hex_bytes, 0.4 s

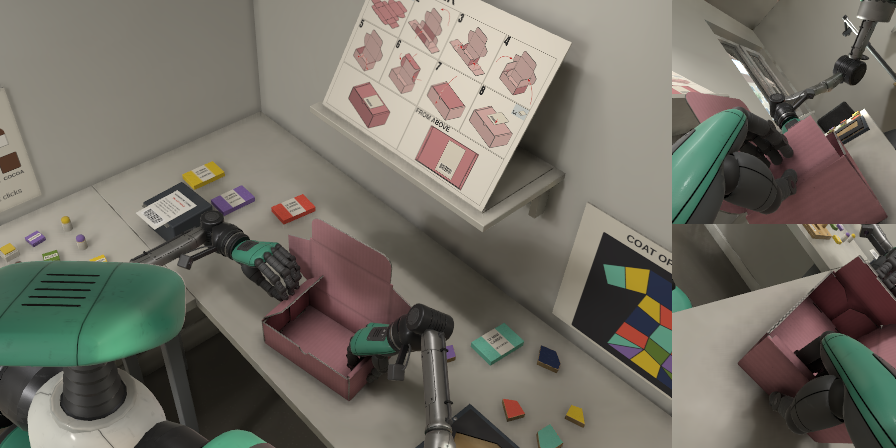R 65 1152 826, 1 100 1, -90 1 44, 2, tips 17 41 122, 20 59 126, 3 56 124, -12 53 121, -27 54 108. L -103 1081 965, 60 58 -55, -42 82 40, 14, tips 16 -39 121, 21 -68 125, 4 -68 125, -12 -69 122, -28 -71 109. Base. Camera 1972, 0 68 74, 100 0 0

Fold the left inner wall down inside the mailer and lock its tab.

800800800800800800FFF8008008008008008008008008008008008008008008007E97A178F5607FF8036468018877ED800800800800800800800800800800800800800800800
